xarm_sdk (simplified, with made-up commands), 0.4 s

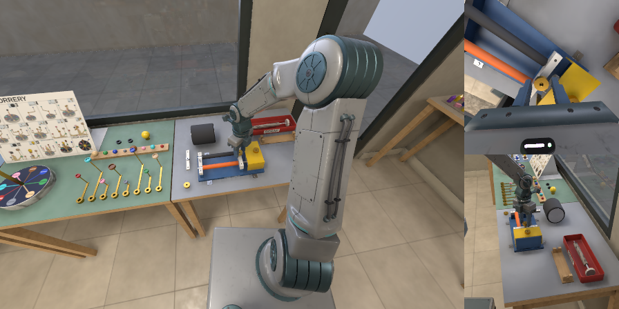R 489 129 93, 0 0 -100, 77 -64 0, 38. Base. Camera -1 152 695, 62 1 -78, 2 -100 0
arm.set_servo_cartesian([489.4, 129.3, 93.4, -179.8, 0.1, 50.4])
arm.set_gripper_position(290)
base.move(0.0, 0.0, 0.0)

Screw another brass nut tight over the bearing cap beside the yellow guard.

arm.set_servo_cartesian([489.7, 129.2, 93.3, -179.8, 0.1, 105.5])
